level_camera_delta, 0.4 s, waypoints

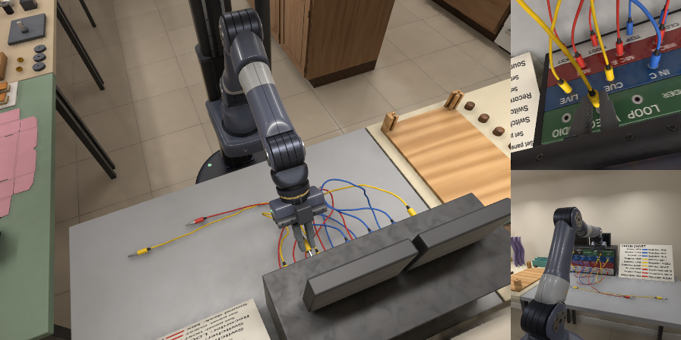R 72 680 273, 20 82 -54, 94 0 35, 13. Base. Camera 886, -5 82 58, 100 6 0

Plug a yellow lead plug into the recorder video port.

R508499480499499500488 B500500500
